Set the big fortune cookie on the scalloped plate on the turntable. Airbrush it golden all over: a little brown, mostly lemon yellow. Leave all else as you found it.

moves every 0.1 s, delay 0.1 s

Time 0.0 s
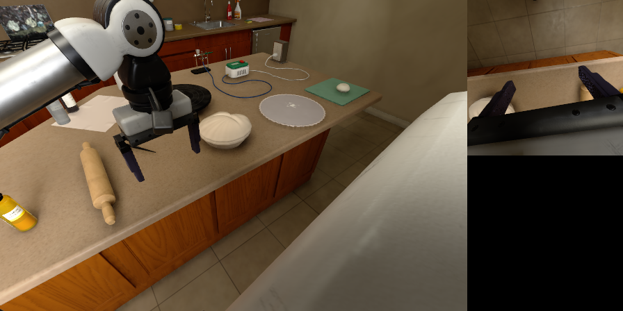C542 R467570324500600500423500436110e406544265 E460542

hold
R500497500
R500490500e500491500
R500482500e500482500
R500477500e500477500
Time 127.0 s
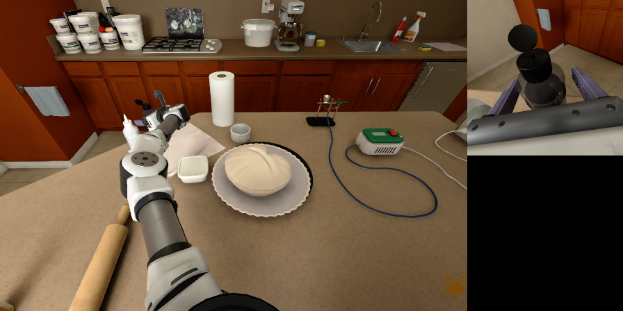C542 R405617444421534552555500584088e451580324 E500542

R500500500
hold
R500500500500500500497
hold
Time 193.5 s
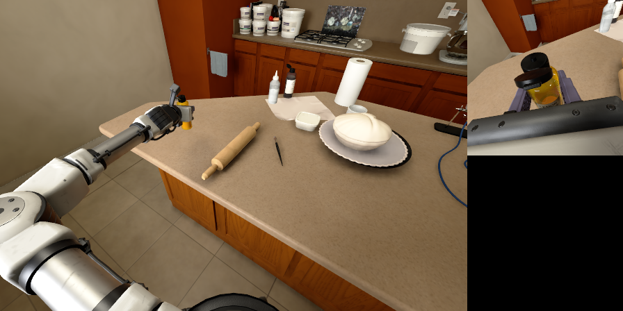C542 R456603432515534593599500484043e419573290 E500542

R501541512
R500541510e506537508
R500534507
R500524504
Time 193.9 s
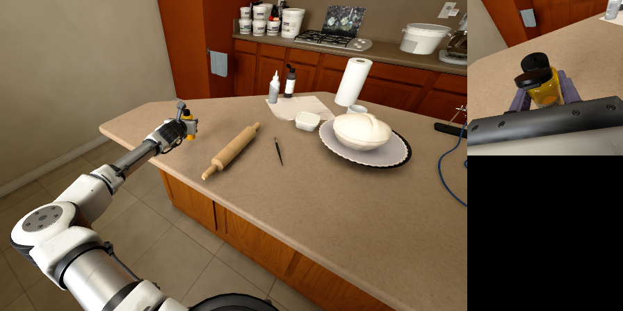C542 R457620436515534593599500484043e422587294 E500542

R500515502
R500510500
R500505500
hold
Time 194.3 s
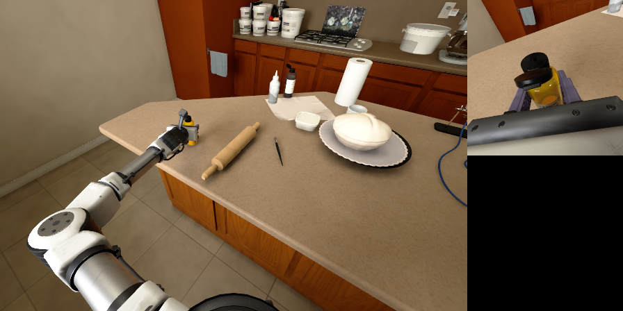C542 R457625436515534593599500484043e422591295 E500542

hold
hold
hold
hold
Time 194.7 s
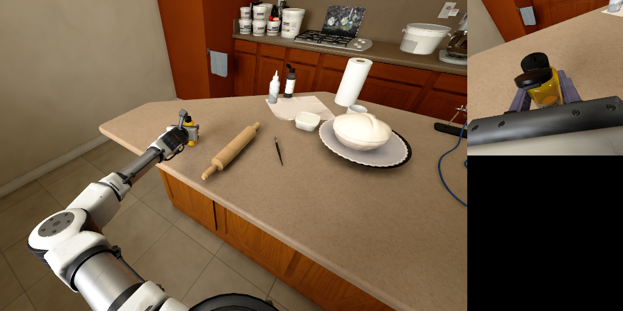C542 R457625437515534593599500484043e422591295 E500542

hold
R501501501500500500535
hold
hold
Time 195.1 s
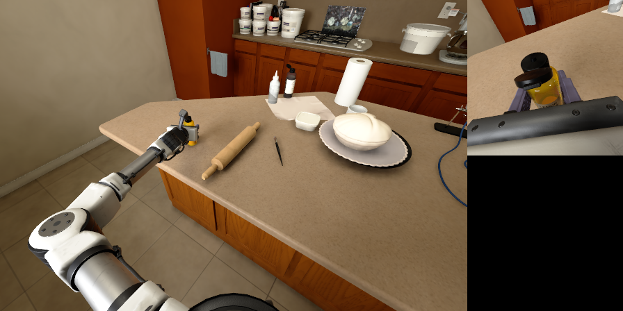C542 R457625437515534593599500484043e422591295 E500542

R500501499500500499500
R499498493
R498494485
R496490474
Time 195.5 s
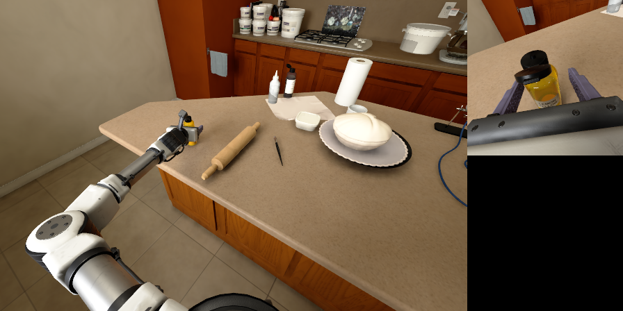C542 R456624434515534593599500484078e421591292 E500542

R496487467
R498479469
R501470477e489483479
R505458487e494470492
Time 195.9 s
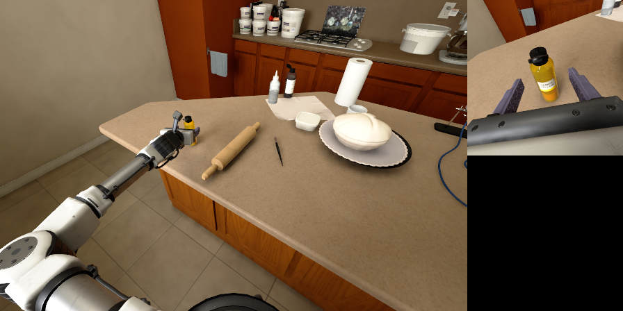C542 R455615421515534593599499485078e415588281 E500542

R509450495e497461500
R511446499e501457503
R512447500e503456502
R516453499e505462503
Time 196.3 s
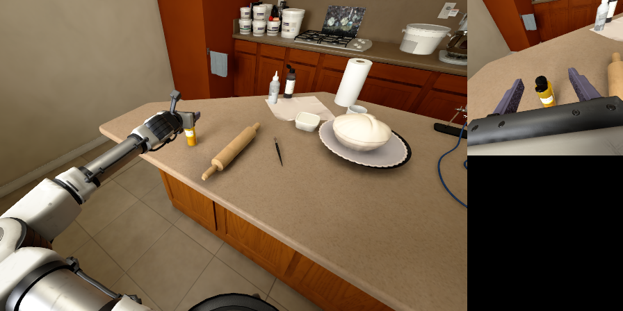C542 R459593420515534593599499485078e415571281 E500542

R521459499499501501497e506470504
R530470499e507482509
R540481499500502500500e508491514
R548492498501503500500
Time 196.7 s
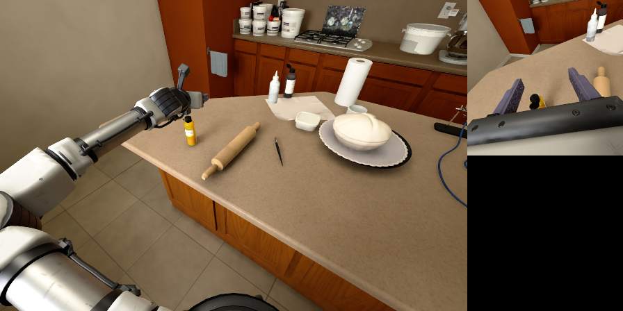C542 R472579419516535592599500483077e418562285 E500542

R552497498500504500500
R555500497500503500497
R556500497500503500500
R555500498500503500497
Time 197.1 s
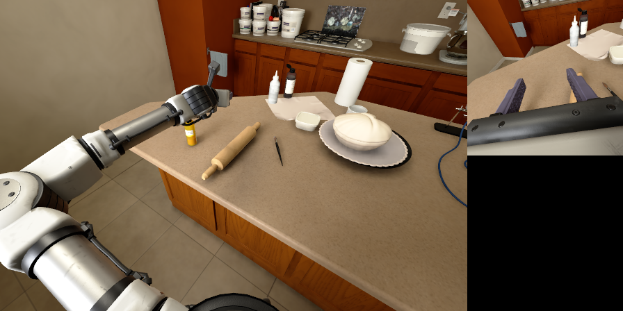C542 R495578418520534592598500478072e423563295 E500542

R555500498500503500500
R555501497500503500497
R556500497500503500500
R555500498500503500497
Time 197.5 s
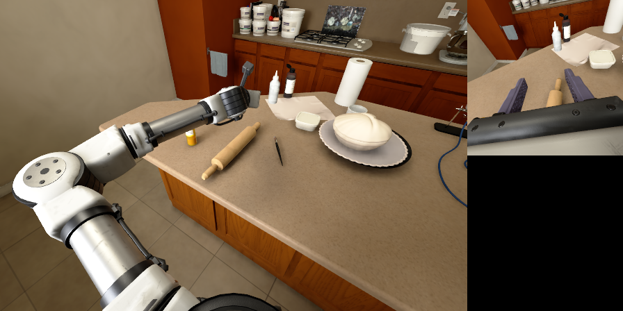C542 R518578417524534591597500474066e432563307 E500542

R555500498500504500500
R555500497500504500497
R552500497500503500500
R532500498500501500497
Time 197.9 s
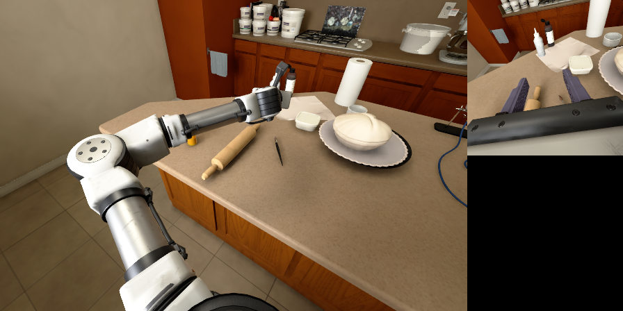C542 R542578415529534589595500469060e445563318 E500542

R511500499
R500499500500500500497
hold
R500500500500501500497
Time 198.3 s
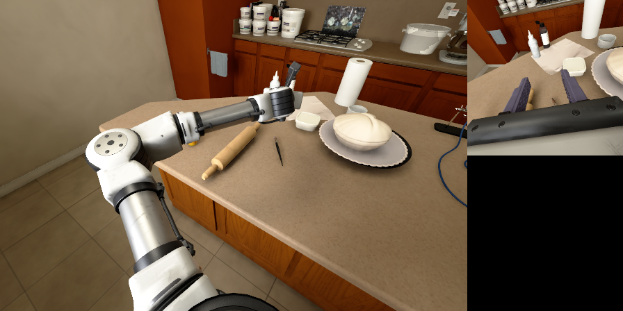C542 R545578415529534589595500469054e447563320 E500542

hold
R499500500500500499497
hold
R500500500500500500497 B500497499
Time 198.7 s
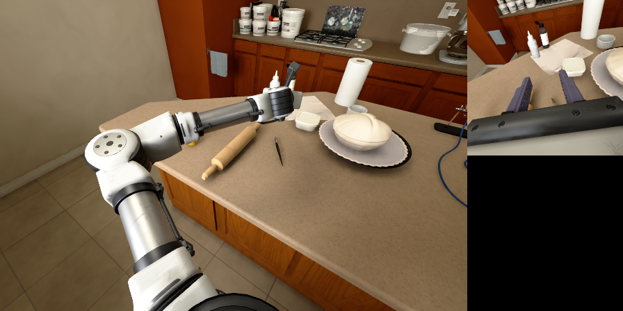C542 R544578415530534589595499469048e446563320 E500542

B501494498
R501500500500500500497 B502491497
B502488497
R500501500500500500497 B502485496
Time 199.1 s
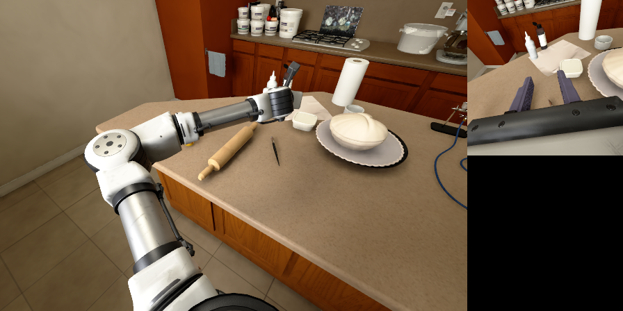C542 R544578415530534589595499469042e445563320 E500542

B502482495
R501500500500500500497 B503479493
B503476493
R501500501500500500497 B503474492
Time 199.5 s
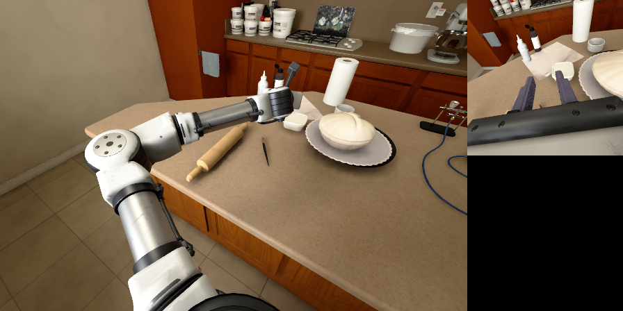C542 R545578415530534589595499469036e446563320 E500542

R500500500 B504471492
R500500499500500501497 B504469491
B505466490
R501500500500500500497 B505464489
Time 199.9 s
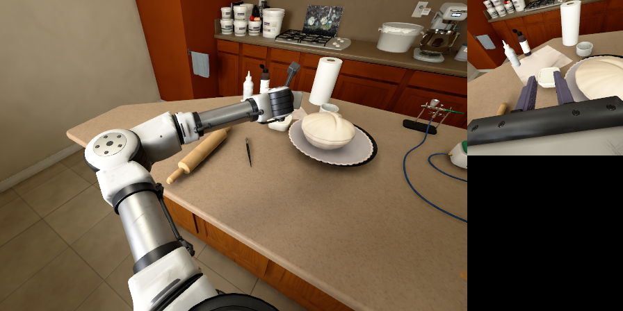C542 R544578415529534589595500469030e444563319 E500542

B505462489
R500500500500500500497 B505461489
B505459488
R500500500500500500497 B505458487
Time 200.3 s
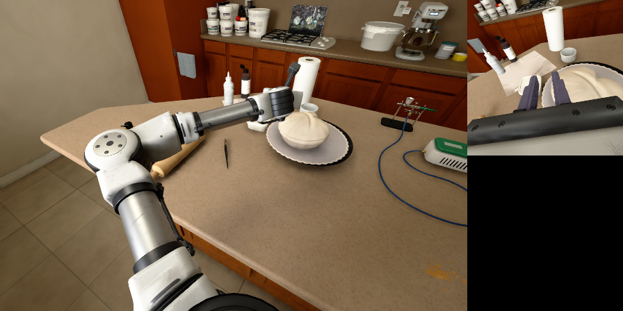C542 R544578415529534589595500469024e446563320 E500542

B505457487
R500500500500500500497 B506456487
B506455487
R500500501500500500497 B506454486
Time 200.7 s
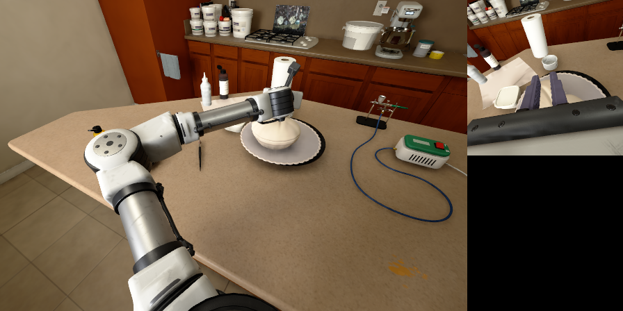C542 R544578415529534589595500469018e443563319 E500542

R501500500 B506454486
R501500499500500500497 B506454486
B506454487
R499500500500500500497 B506454487
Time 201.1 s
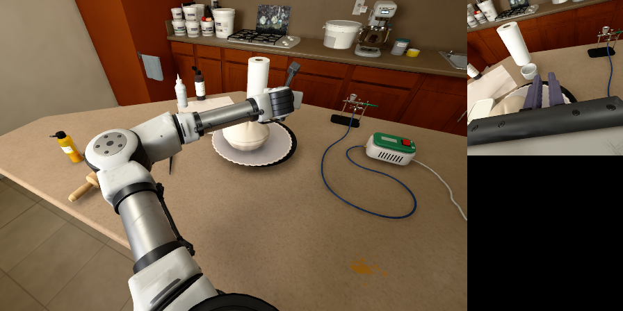C542 R545578415529534589595500469012e446563320 E500542

B506454487
R500500500500500500497 B505455486
B505457487
B505458488
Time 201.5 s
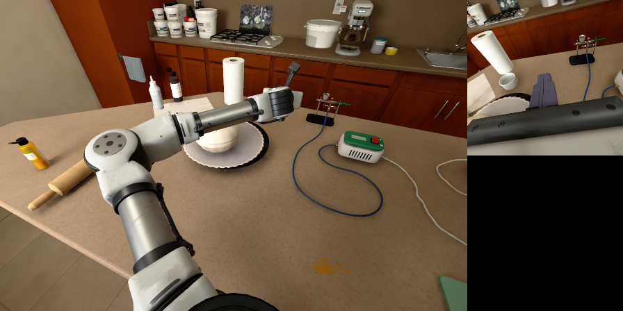C542 R544578415529534589595500469000e446563320 E500542

B506459488
B506461488
B505463489
B504465490
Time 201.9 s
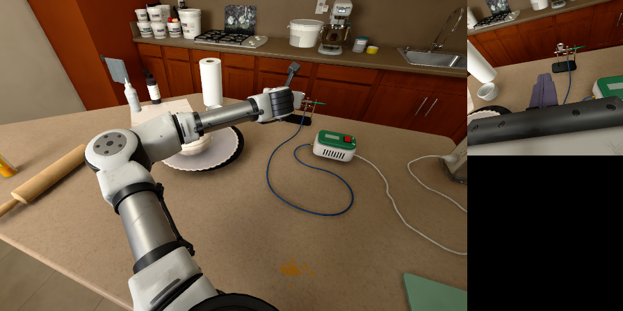C542 R544579415529534589595500469000e446563320 E500542

B504466490
B504469490
B504471491
B504474492
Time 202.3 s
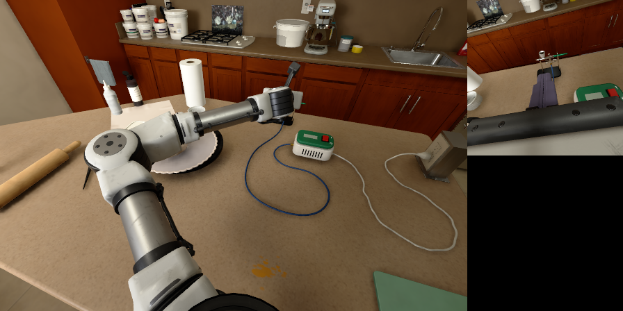C542 R544578415529534589595500469000e446563320 E500542

B503476494
B503479494
B502482495
B502486495
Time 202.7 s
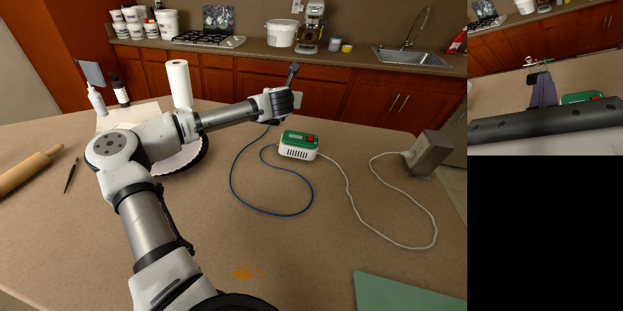C542 R544578415529534589595500469000e446563320 E500542

B502489497
B501492498
B501494498
hold
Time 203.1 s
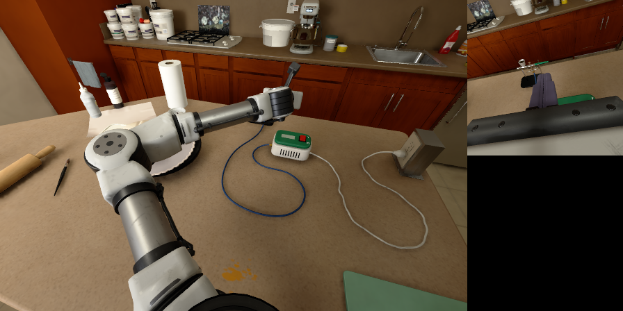C542 R544578415529534589595500469000e446563320 E500542

hold
hold
hold
hold
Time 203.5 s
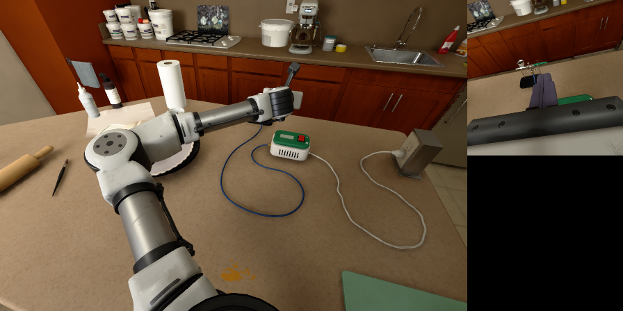C542 R545578415529534589595500469000e446563320 E500542

hold
hold
hold
R501501500499499499500
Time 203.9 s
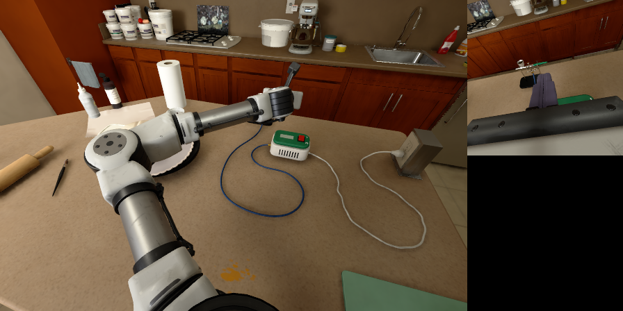C542 R544578415529534589595500469000e446563320 E500542

R502504501496497495500e503499502
R505508503493495489500e507500505
R508512504489492484500e511502508
R512516504485488480500e515501510
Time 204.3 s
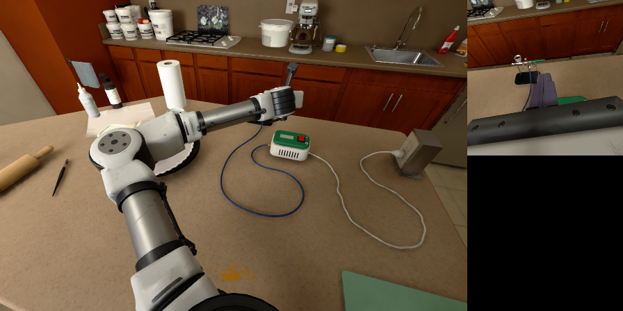C542 R547582416528539587596483477000e449564322 E500542

R514519504482485476500e519502512
R517521503481482473500e520502512
R518524501479480472500e523502513
R520525498478478472500e525502513
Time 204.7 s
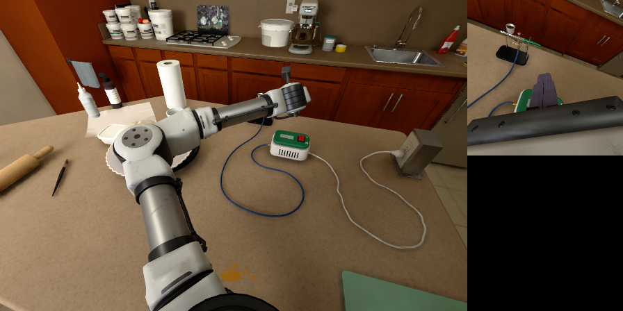C542 R553591417524554581584446511000e458564327 E500542

R521524496478476473500e525503512
R521523494479476475500e525503511
R520521492481477478500e523501509
R517518492484480482500e520500507
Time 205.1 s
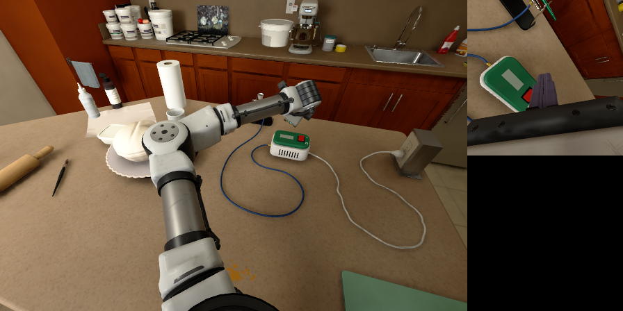C542 R562601415521569569548431554000e468566332 E500542

R515513493487483486500e518500506
R511510494490487489500e512501504
R507506495493491493500e509501503
R503503498e504501501
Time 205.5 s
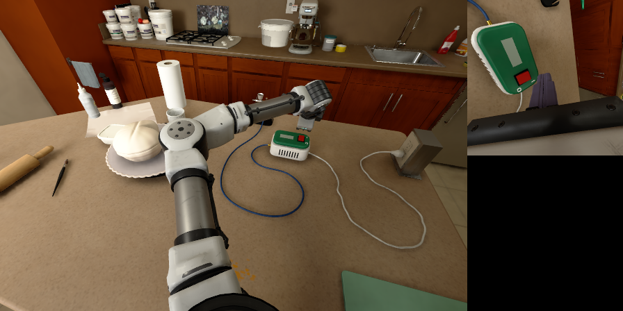C542 R567605412519576562524435572000e474566333 E500542

R501501499499499499500e502501501
R500500500e500499500
hold
hold
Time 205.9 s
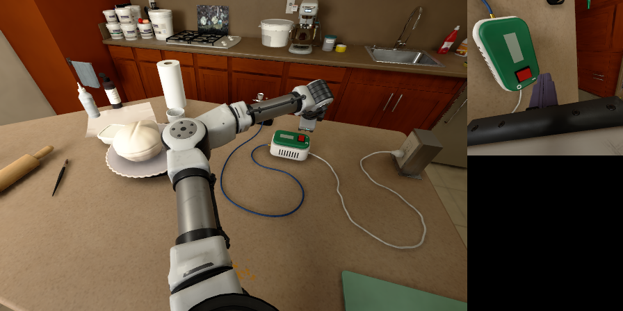C542 R567606412520577561523436573000e474566334 E500542

R500505501
R499514503
R499520503
R500521503500500501500
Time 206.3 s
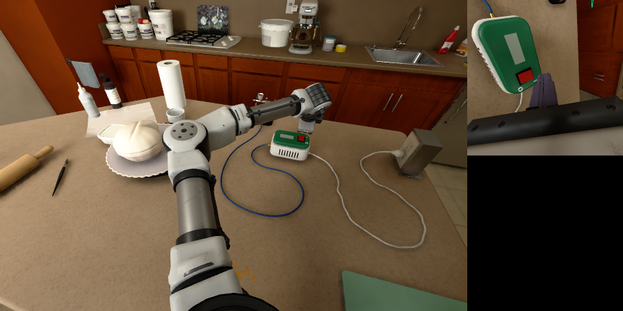C542 R567609412520577561523436573000e474567334 E500542

R500515503
hold
hold
hold
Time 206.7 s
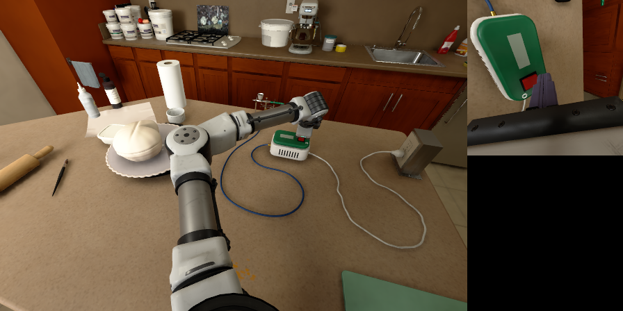C542 R567614413519577561524436573000e475571334 E500542

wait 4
R499500500
R499503500
R500505500
R500506500
R500506500
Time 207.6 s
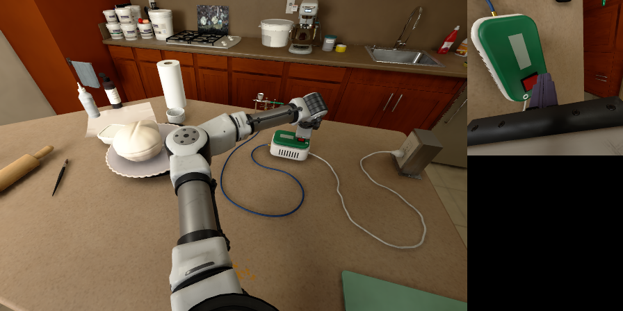C542 R567615413519577561524436573000e475571334 E500542

R500506500
R500505500
R500505500
R500506500
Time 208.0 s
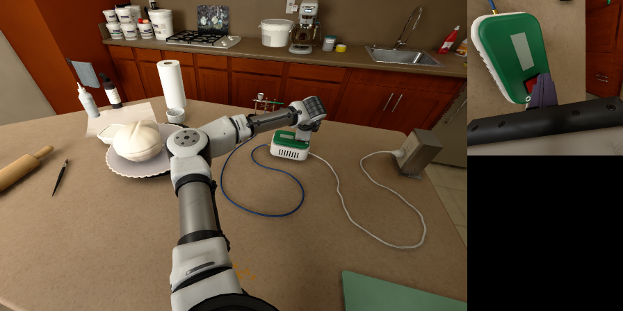C542 R567618413519577561524436573000e475573334 E500542

R500507500
R500500500500500500500
hold
hold
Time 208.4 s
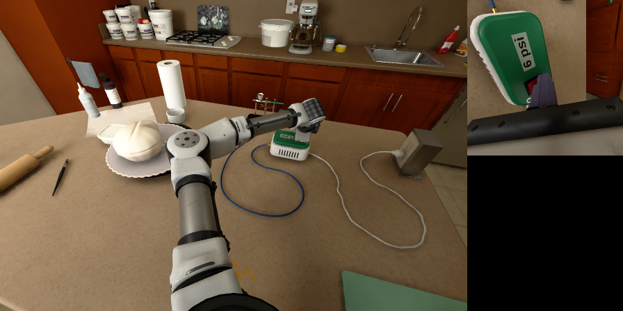C542 R567619413519576562523435573000e474573334 E500542

hold
hold
hold
R500487499
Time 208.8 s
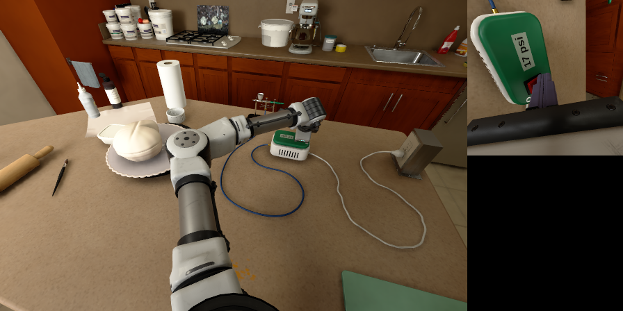C542 R567618413519576562523435573000e474573334 E500542

R500476499
R499481500
R500493500
hold
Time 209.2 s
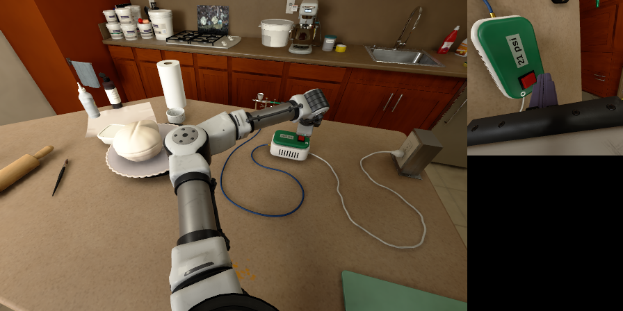C542 R567612413519576562523435573000e474570334 E500542

hold
R500481500500500500540
R500465500500500500540e502481498
R500472499500500500540
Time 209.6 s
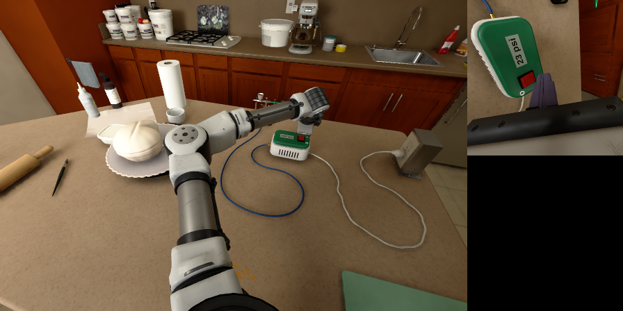C542 R567609413519576562523436573000e475569334 E500542

R500490499500500500540
R500500501500500500540
R500501501500500500535
hold
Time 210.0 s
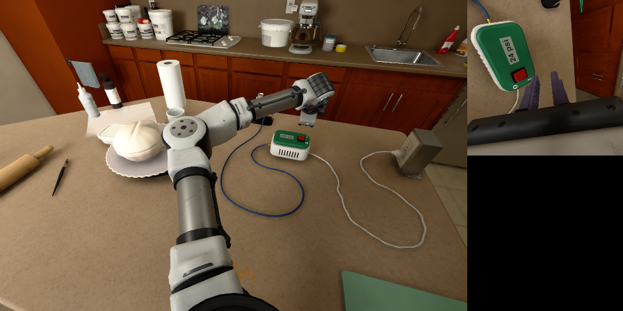C542 R567602413519576562523436573035e475565334 E500542

hold
R500500500
hold
hold
